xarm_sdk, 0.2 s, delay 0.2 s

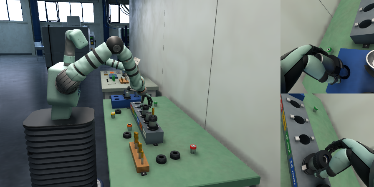R 530 -82 142, -2 -2 -100, 83 56 -3, 61, tips 13 3 105, 20 76 106, 5 75 105. L 556 406 148, 0 0 -100, -84 54 0, 55, tips 13 -3 105, 20 -71 105, 5 -71 105. Camera 239 -1313 576, 19 95 -26, 98 -20 1
right.set_servo_cartesian([529.9, -81.8, 142.0, -178.3, 0.2, 123.9])
right.set_gripper_position(639)
right.move_thumb(13.0, 2.5, 104.6)
right.move_index(19.9, 76.1, 105.7)
right.move_middle(5.3, 75.3, 105.3)
left.set_servo_cartesian([556.4, 405.7, 148.3, 179.9, 0.0, -122.4])
left.set_gripper_position(579)
left.move_thumb(13.5, -3.3, 105.3)
left.move_index(20.3, -70.6, 105.4)
left.move_middle(4.7, -71.0, 105.3)

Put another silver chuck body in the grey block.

right.set_servo_cartesian([529.2, -82.5, 142.0, -178.4, 0.2, 123.8])
right.set_gripper_position(645)
right.move_thumb(13.1, 1.9, 104.6)
right.move_index(19.8, 75.9, 105.7)
right.move_middle(5.3, 75.6, 105.3)
left.set_servo_cartesian([549.6, 337.4, 189.7, 179.9, -0.1, -122.3])
left.set_gripper_position(422)
left.move_thumb(15.4, -44.1, 96.5)
left.move_index(18.5, -49.2, 101.5)
left.move_middle(4.5, -49.5, 99.3)
